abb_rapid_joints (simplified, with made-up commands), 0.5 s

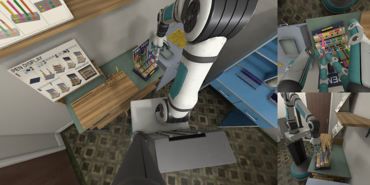R joints 4 18 107 1 55 -64, 559 -29 1123, 0 1 -100, 50 87 1, 6, tips 0 -10 146, 90 -29 145, 6 8 147, -7 10 146, -91 -29 145. Torso joints 786. Base. Camera -3 180 1706, 36 -4 -93, -11 -99 0
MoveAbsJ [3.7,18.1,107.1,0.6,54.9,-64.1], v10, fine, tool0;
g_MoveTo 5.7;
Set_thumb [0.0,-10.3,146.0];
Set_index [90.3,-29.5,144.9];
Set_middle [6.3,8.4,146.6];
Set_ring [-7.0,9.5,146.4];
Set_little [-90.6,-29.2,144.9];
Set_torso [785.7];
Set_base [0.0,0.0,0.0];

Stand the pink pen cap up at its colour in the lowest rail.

MoveAbsJ [3.9,26.0,104.4,0.2,49.3,-57.4], v150, fine, tool0;
g_MoveTo 0.0;
Set_thumb [0.0,-3.8,142.3];
Set_index [90.0,-29.3,145.1];
Set_middle [2.5,3.4,143.4];
Set_ring [-3.1,4.6,143.3];
Set_little [-90.8,-29.6,144.6];
